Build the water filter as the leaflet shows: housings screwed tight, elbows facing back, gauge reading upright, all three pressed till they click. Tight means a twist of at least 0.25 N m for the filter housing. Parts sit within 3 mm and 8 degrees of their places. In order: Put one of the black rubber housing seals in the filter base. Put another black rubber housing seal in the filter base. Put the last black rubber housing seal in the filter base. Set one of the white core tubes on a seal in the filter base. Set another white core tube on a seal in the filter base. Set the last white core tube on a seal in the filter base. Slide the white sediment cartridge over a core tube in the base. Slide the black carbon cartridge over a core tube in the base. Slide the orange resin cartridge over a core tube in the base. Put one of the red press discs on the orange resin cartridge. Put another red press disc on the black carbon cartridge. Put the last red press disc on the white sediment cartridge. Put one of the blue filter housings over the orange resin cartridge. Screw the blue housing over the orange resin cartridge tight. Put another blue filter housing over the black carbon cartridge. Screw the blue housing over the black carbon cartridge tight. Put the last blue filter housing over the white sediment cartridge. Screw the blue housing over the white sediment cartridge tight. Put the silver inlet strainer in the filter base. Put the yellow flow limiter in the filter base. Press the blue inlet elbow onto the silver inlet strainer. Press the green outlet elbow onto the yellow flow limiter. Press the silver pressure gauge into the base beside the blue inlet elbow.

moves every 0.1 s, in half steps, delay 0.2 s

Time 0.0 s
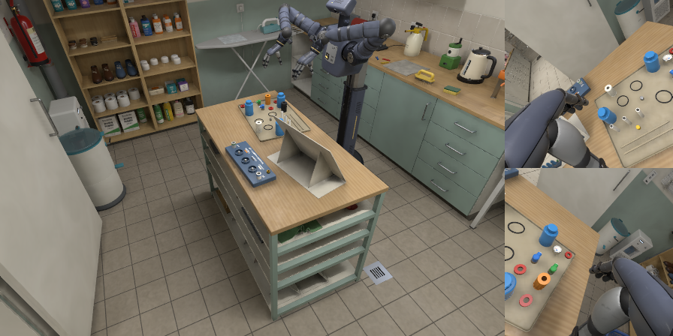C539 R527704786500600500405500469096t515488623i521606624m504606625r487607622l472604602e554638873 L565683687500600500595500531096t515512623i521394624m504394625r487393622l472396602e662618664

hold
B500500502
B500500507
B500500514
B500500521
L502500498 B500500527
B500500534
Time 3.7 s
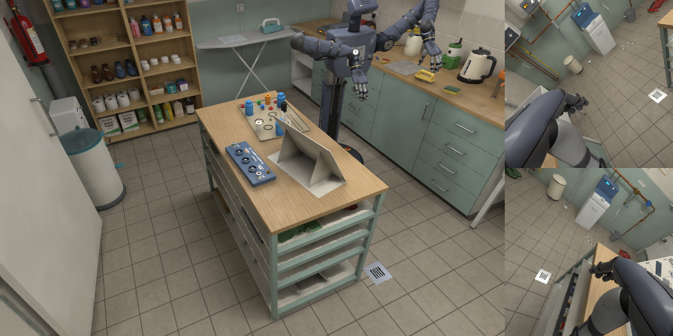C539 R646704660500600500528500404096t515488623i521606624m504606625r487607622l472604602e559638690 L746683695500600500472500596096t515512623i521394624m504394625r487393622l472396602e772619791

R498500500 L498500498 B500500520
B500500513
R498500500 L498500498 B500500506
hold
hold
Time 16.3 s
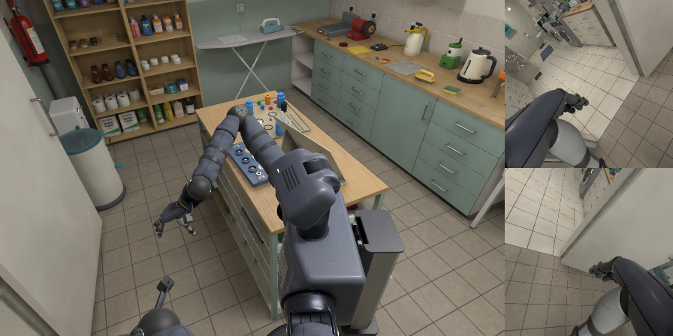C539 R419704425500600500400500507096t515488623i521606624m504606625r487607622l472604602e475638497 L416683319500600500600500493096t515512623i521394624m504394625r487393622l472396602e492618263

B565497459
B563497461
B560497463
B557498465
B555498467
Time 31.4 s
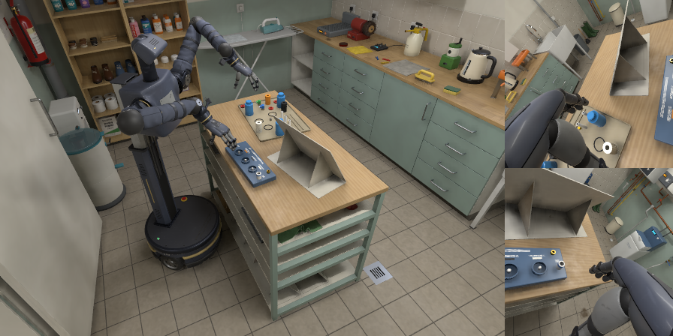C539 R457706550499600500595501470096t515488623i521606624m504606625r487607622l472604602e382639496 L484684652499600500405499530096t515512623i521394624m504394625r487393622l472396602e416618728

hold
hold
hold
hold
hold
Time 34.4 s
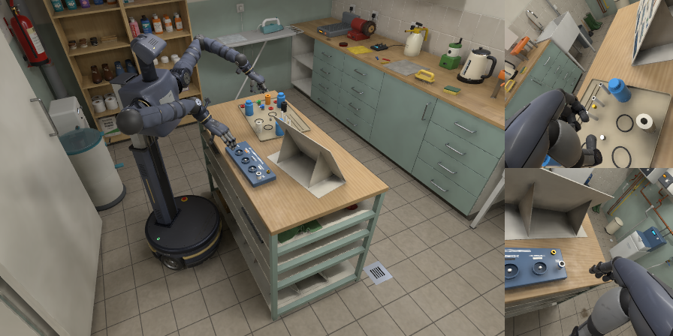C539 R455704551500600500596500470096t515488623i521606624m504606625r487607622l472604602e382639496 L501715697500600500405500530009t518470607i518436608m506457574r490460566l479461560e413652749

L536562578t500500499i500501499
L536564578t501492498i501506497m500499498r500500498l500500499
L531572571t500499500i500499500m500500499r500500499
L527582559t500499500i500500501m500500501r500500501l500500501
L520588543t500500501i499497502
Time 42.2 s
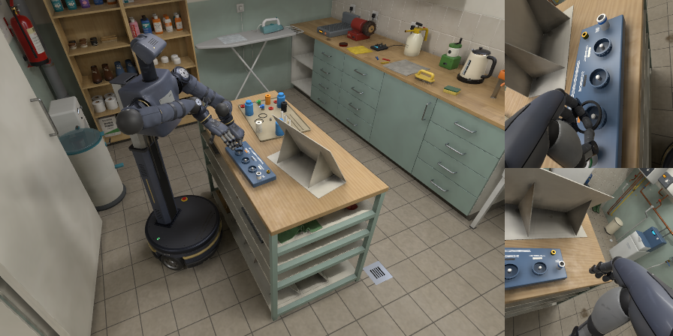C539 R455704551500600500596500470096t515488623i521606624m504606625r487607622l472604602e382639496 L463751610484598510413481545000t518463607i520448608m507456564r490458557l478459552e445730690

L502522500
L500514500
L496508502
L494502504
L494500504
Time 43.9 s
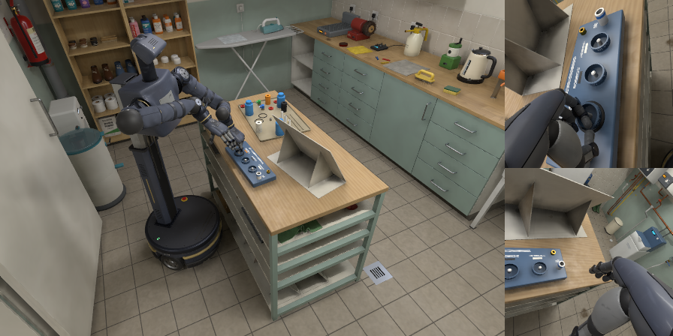C539 R455704551500600500596500470096t515488623i521606624m504606625r487607622l472604602e382639496 L463757610484598508412482545001t517466606i519445607m507456564r490458557l478459552e442732694

Li498490500m500500506l501502505
L500502500i499498500m500500505r500500502
Lm500501504r500500502l500500503
Lr500500502
Lr500500502l500500502
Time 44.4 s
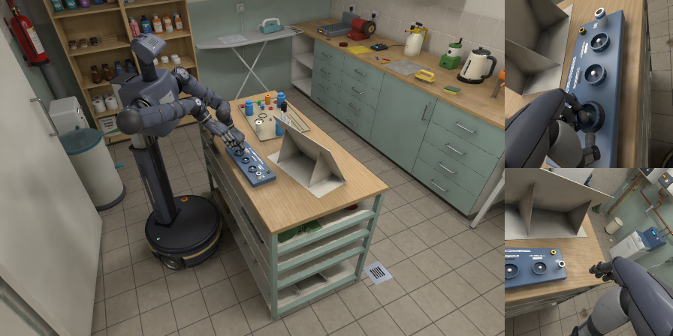C539 R455704551500600500596500470096t515488623i521606624m504606625r487607622l472604602e382639496 L463757610484598508412483545007t517468606i518435607m507457573r490459562l479461557e442732694

Li499501501r500500502
Lr500500502
Li500501502
L500496500r500501501
L500476502i500501501
L502452510
L512446540498508498500i500501499
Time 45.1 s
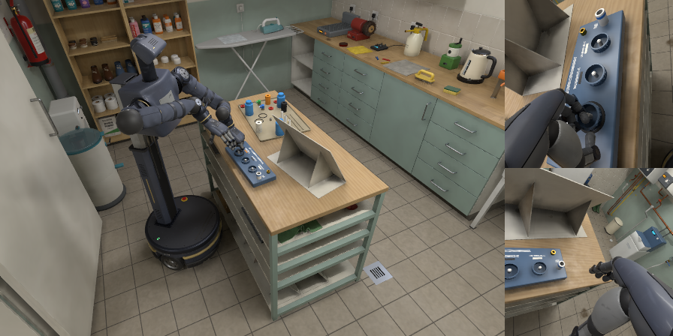C539 R455704551500600500596500470096t515488623i521606624m504606625r487607622l472604602e382639496 L463755610484598508412482545006t517468606i518437609m507457574r490460566l478461559e443731693

L523456573496516496500i500500499
L528476597496520496500
L531492607496520498500
L533498607496522498500
L535500607496522496500
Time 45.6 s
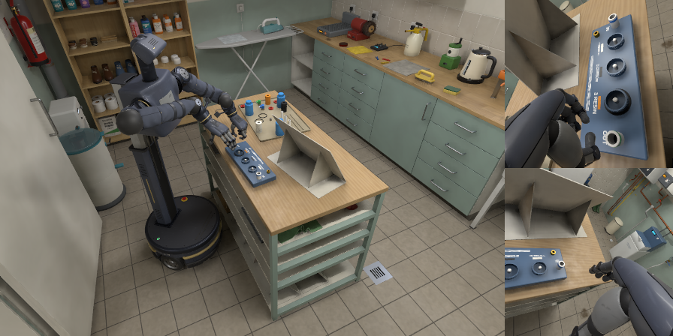C539 R455704552500600500596500470096t515488623i521606624m504606625r487607622l472604602e382639496 L469746630488599507419486556006t517468606i518437608m507457574r490460566l478461559e440722714

L533502607496522496500
L533500609496522496500
L533500609496522496500
L533500607496522496500
L533500607496520496500
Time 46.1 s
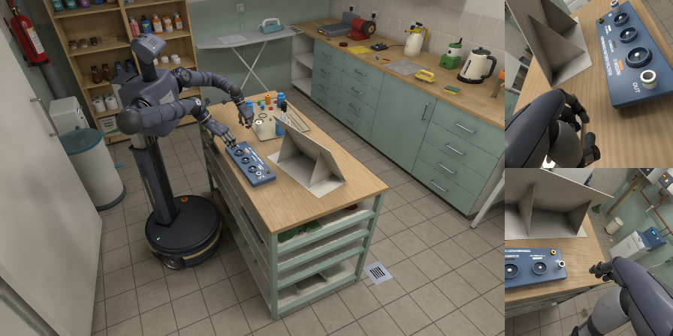C539 R455704551500600500596500470096t515488623i521606624m504606625r487607622l472604602e382639496 L479746659492600505432491573006t517468606i518437608m507457574r490460566l478461559e425700742

L535500607496520496500
L535500607496522496500
L535500607496522496500
L533500609496522496500
L533504605496522496500
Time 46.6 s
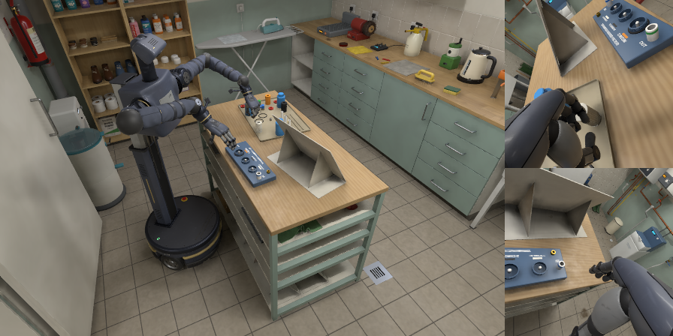C539 R455704551500600500595500470096t515488623i521606624m504606625r487607622l472604602e382639496 L488746687497600503447496585006t517468606i518437608m507457574r490460566l478461559e417674751

L528526593496520496500
L521550575498518496500
L512558544
L505552516
L500530502
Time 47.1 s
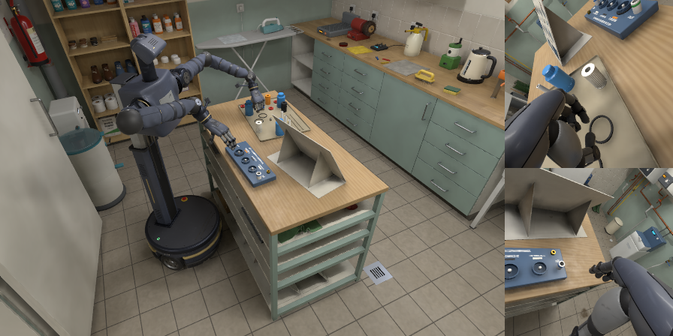C539 R455704552500600500596500470096t515488623i521606624m504606625r487607622l472604602e382639496 L495754709500600499461501592006t517468606i518437608m507457574r490460566l478461559e417679750

hold
hold
L500500500
L500504500
L500522500
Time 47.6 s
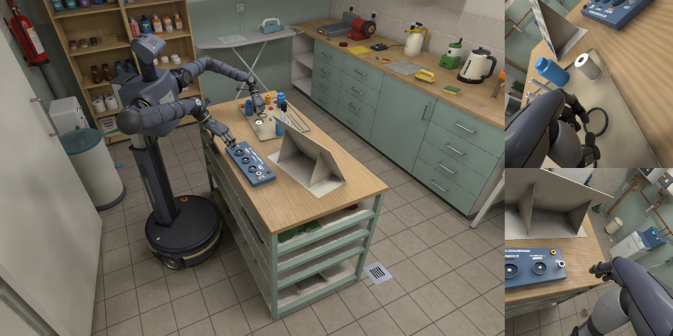C539 R455704551500600500595500470096t515488623i521606624m504606625r487607622l472604602e382639496 L495758710500600500461500592006t517468606i518437608m507457574r490460566l478461559e417682750

L500540500
L500544500
L502536500e506522494
L500520500500500500500
hold
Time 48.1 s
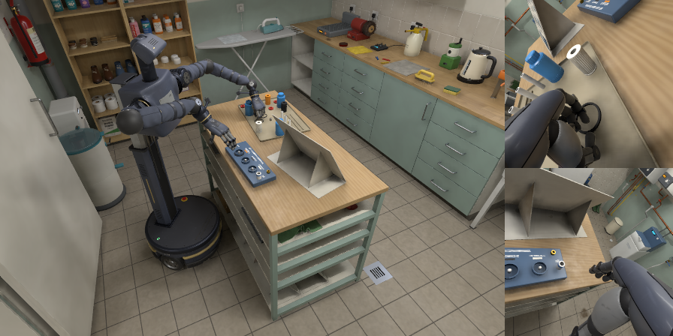C539 R455704552500600500596500470096t515488623i521606624m504606625r487607622l472604602e382639496 L495767710500600500461500592006t517468606i518437608m507457574r490460566l478461559e418688749

hold
hold
L500500500t500496500i500504500
L502502502t500495500i500505500
Li500505500
L500500500i500505500
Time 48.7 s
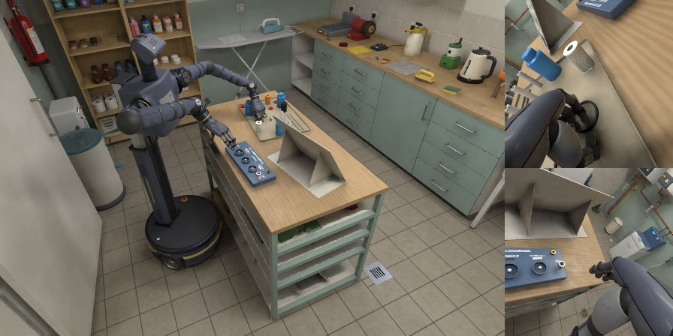C539 R455704551500600500596500470096t515488623i521606624m504606625r487607622l472604602e382639496 L495768710500600500461500592003t517466606i518439608m507457574r490460566l478461559e419689748

Li501505500
Lt500499500i501505500
Lt500498500i500505499
L500496500t500497500i500503499
L500476500t500496500
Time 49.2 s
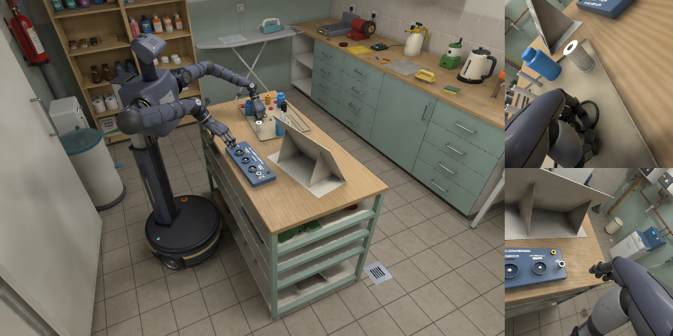C539 R455704551500600500595500470096t515488623i521606624m504606625r487607622l472604602e382639496 L496768710500600500461500592000t517463606i519447608m507457574r490460566l478461559e419689748

L500452498t501499499i501502499
L498426490t501497497i501505497m500500498r500500497l501499498
L495412476m500500497
L492420450502500500500t501496498m500500497r500500497l501500497
L487442425504500502500t501495498m500500497r500500497l500500498
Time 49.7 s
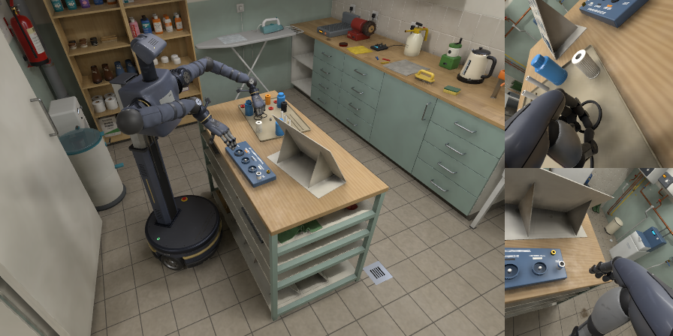C539 R455704552500600500596500470096t515488623i521606624m504606625r487607622l472604602e382639496 L495756709500600500461500592000t517462607i519448608m507457572r490460564l479461558e417678750

L484468409504500502500i501504498m500500497l500500498
L483490401504500502500m500500497r500500497l500500498
L483502397504498502500
L485504395504498502500m500500497r500499498l501499498
L483504395504500502500
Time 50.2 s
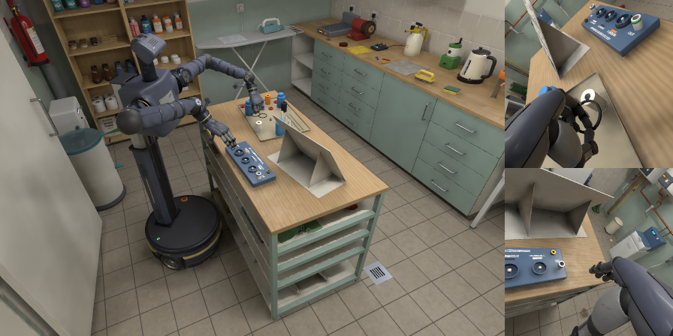C539 R455704551500600500595500470096t515488623i521606624m504606625r487607622l472604602e382639496 L491746686499600504461496592000t517462607i519448608m507457568r490460560l479461555e420685749

L481506395504500502500
L483506395504498502500m500499499r500499499l500499499
L483506395504498502500
L483504397506500502500
L481504397506500500500r500499499
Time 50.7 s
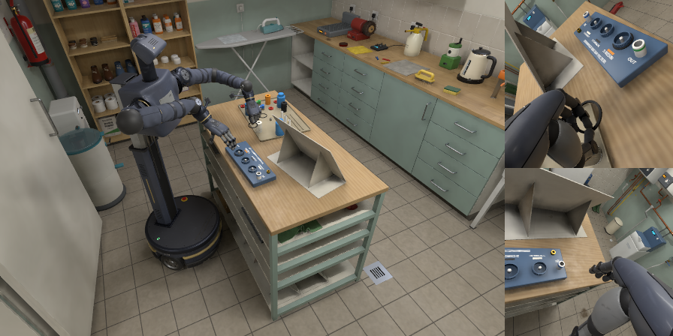C539 R455704551500600500595500470096t515488623i521606624m504606625r487607622l472604602e382639496 L487747658497600508460491591000t518462607i520448608m507456565r490459559l479459553e432704736

L481504395504498500500
L481506397504498502500
L483506397504500502500
L483506397504500502500
L481504397506500502500
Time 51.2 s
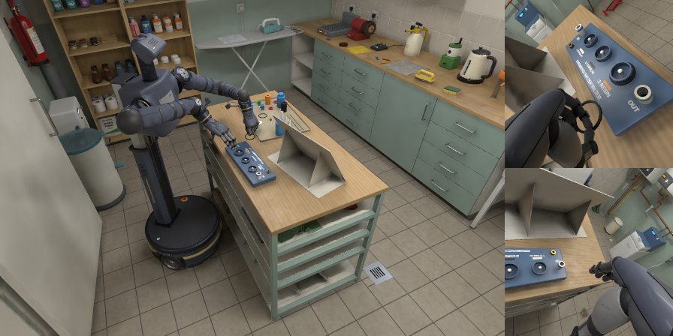C539 R455704551500600500595500470096t515488623i521606624m504606625r487607622l472604602e382639496 L482748630496599513459486590000t518462607i520448608m507456565r490458558l479459552e445717714

L481504397
L483504399504500500500
L484504407504498500500
L487504425504498500500
L492502448
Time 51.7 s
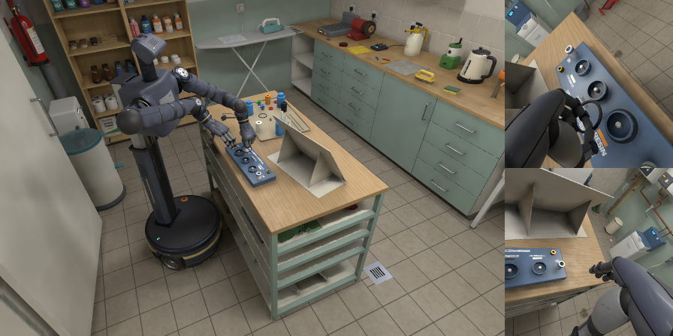C539 R455704551500600500595500470096t515488623i521606624m504606625r487607622l472604602e382639496 L477750603494598518460481589000t518462607i520448608m507456565r490458558l479459552e453722687

L495500474
L498500492
hold
hold
L504514498498500502500
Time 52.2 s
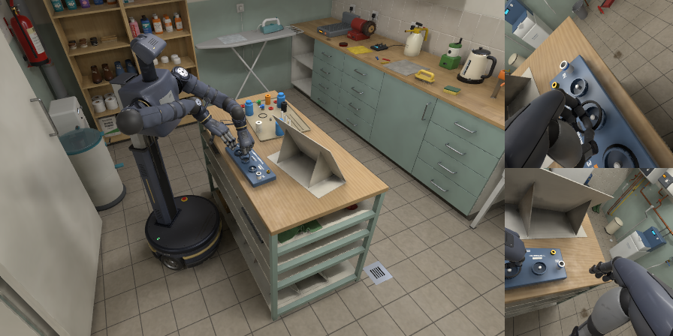C539 R455704551500600500596500470096t515488623i521606624m504606625r487607622l472604602e382639496 L475750593494598520459480589000t517462607i520448608m507456565r490458558l479459552e454722680

L506526494494498502500
L504528496
L502522500498500500500
L500514502
L498508504
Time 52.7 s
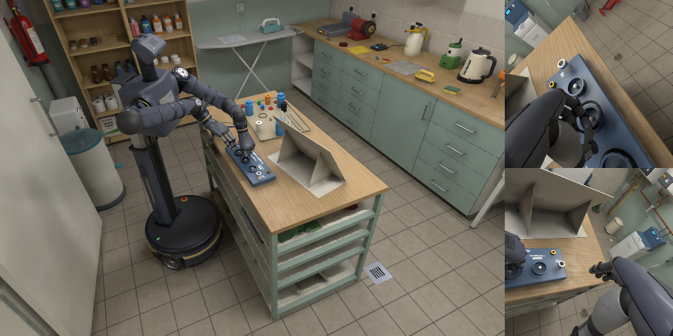C539 R455704551500600500596500470096t515488623i521606624m504606625r487607622l472604602e382639496 L476755592493598517458482589000t517462607i520448608m507456565r490458558l479459552e452724681

L498504506
L498502506
hold
hold
L500502502
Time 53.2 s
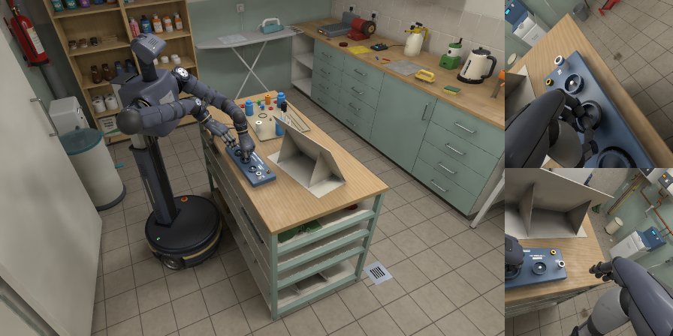C539 R455704551500600500595500470096t515488623i521606624m504606625r487607622l472604602e382639496 L476757593493598517459482589000t518462607i520448608m507456565r490458558l479459552e452725682

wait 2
R489502480500488500500 Lt500498499i500502499
R478502459500474500500 Lt500501500i500501500
R465504436500462500500 Lt500502500i500499500
R458504422500454500500 Lt500503500i500497500
R454506416500450500500 Lt500504500i500495500
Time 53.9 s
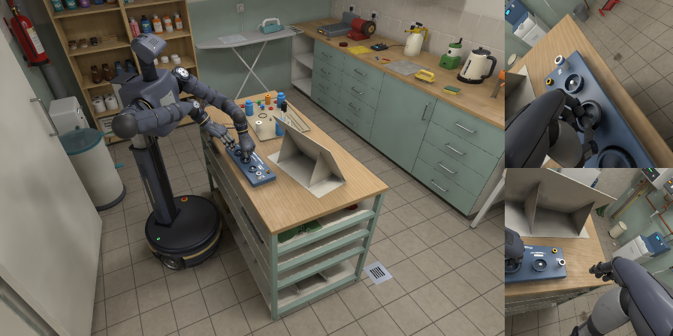C539 R452705546500600500599500483096t515488623i521606624m504606625r487607622l472604602e369646489 L476757593493598517459482589000t517462607i519448608m507456565r490458558l479459552e452725682

R454506416500448500500 Lt500507501i499489500m500500502r500500502l500501502
R456506416500446500500 Lt500504500i498488500m500501506r500501504l500500503
R458506414500446500500 L500498498i498489500m500500506l500500503
R458506416500448500500 L502476500m499500506r500500504l500500503
R458504422498450500500 L502450508
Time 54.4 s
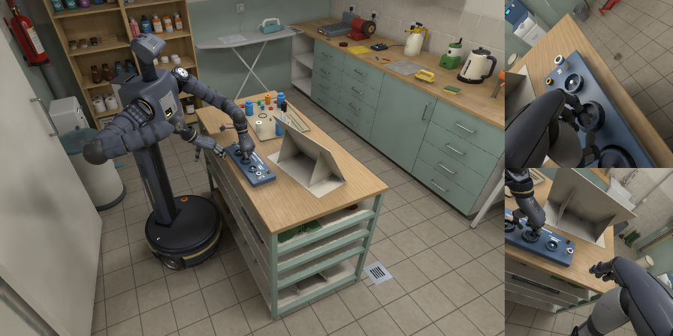C539 R439706523500600500595500530096t515488623i521606624m504606625r487607622l472604602e342667484 L476757594493598517459482589007t517469607i518437607m507457569r490459561l478459555e452725682

R467504439498460500500 L508442540i500503500m500500503r500500502
R478502459498472500500 L513452575498498500500i500504500r500500502l500500501e505476566
R489500480498484500500 L519470599496496500500m500500501e490480593
L519486609496496498500i500502500r500501502l500501501e477484603
L519494611496496498500
